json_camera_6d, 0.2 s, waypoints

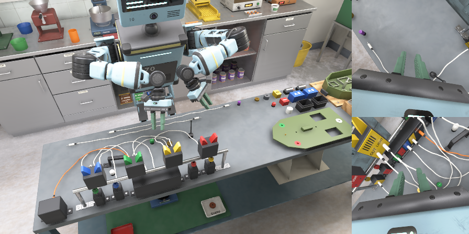R -77 44 1056, 1 99 15, -93 -5 35, 30. L 162 -60 1202, 58 68 45, -49 73 -48, 22. Base. Camera 952, -3 -72 -69
{"right": {"position": [-0.077, 0.044, 1.056], "rotation": [-0.356, 0.147, -0.923, -0.934, -0.049, 0.353], "gripper": 0.030}, "left": {"position": [0.162, -0.060, 1.202], "rotation": [0.655, -0.056, -0.754, -0.489, 0.729, -0.479], "gripper": 0.022}, "base": [0.000, 0.000, 0.000]}

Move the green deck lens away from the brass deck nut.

{"right": {"position": [-0.077, 0.036, 1.074], "rotation": [-0.450, 0.095, -0.888, -0.885, -0.177, 0.430], "gripper": 0.031}, "left": {"position": [0.177, -0.082, 1.223], "rotation": [0.715, -0.149, -0.683, -0.375, 0.743, -0.555], "gripper": 0.024}, "base": [0.000, 0.000, 0.000]}
